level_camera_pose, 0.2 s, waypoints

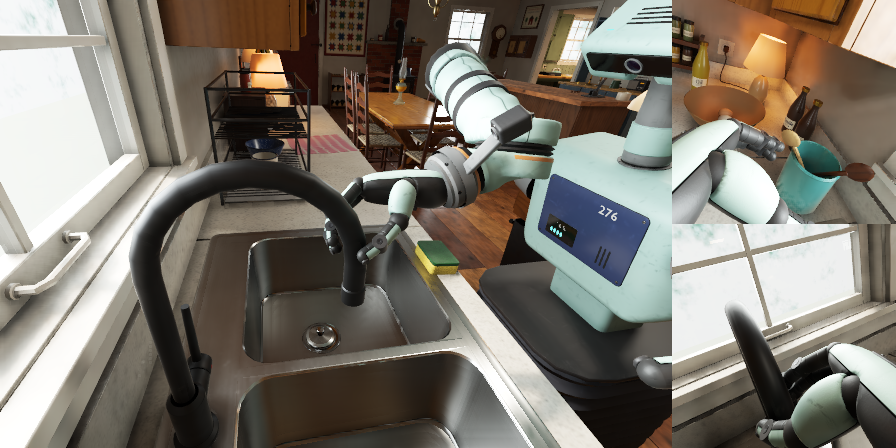R 21 169 254, -48 51 -72, -83 -1 55, 20, tips 13 23 104, 20 55 105, 6 55 105. L 168 132 46, -88 46 -14, -22 -11 97, 81, tips 13 10 103, 18 -89 104, 3 -89 105. Camera 1355, 2 50 87, 100 -4 0
R505542313452551428417499555020t500500500i500500500m500500500 L542533262412546486478489597081t500500500i500500500m500500500

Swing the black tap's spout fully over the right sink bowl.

R503542321452551429417499555018t500502500m500499500
